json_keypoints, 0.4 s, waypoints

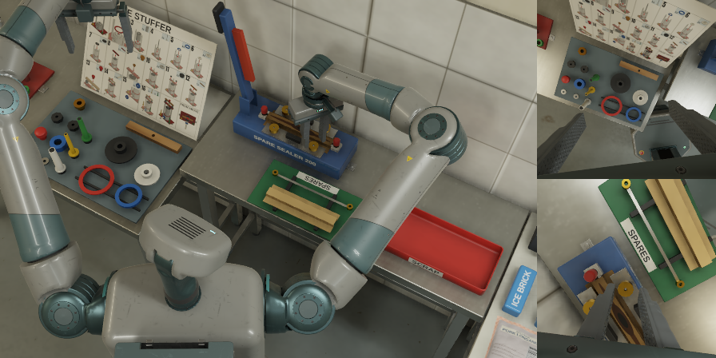R 594 -279 927, 0 0 -100, -37 93 0, 36. L 681 231 1193, 0 0 -100, 0 -100 0, 128. Base. Camera -488 -181 2447, 53 1 -85, 0 -100 -2
{"right": {"points": [593.9, -278.9, 1047.1, 604.3, -305.5, 927.1, 583.6, -253.0, 927.0]}, "left": {"points": [681.6, 230.5, 1312.6, 681.4, 156.7, 1192.4, 681.2, 304.7, 1192.7]}, "base": [0.0, 0.0, 0.000]}

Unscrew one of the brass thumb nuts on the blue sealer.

{"right": {"points": [596.2, -279.1, 1025.7, 606.6, -305.7, 905.8, 585.9, -253.2, 905.6]}, "left": {"points": [681.5, 230.6, 1312.5, 681.4, 156.8, 1192.4, 681.2, 304.8, 1192.7]}, "base": [-0.1, 0.0, 0.000]}
